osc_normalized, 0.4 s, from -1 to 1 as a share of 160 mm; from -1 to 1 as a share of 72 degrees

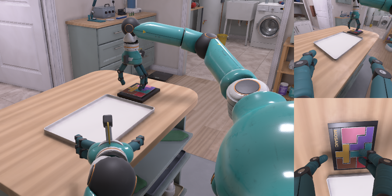R 507 -526 42, -2 1 -100, -95 32 2, 76, tips 0 -47 143, 12 47 145, -12 47 145. L 419 -36 96, 36 -87 -34, -93 -38 -2, 126, tips 0 75 145, 12 -74 147, -12 -74 147. Base. Camera 216 456 461, 20 -88 -43, -97 -23 1

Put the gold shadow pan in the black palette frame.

[-0.109, 0.074, 0.210, -0.071, -0.106, 0.000, -0.35, 0.000, 0.000, 0.000, 0.000, 0.000, 0.000, 0.000, 0.000, 0.000, 0.000, 0.000, 0.000, 0.000, 0.000, 0.000, -1.00, 0.000, 0.000, 0.000, 0.000, 0.000, 0.000, 0.000, 0.000, 0.000, 0.000, 0.000, 0.000]
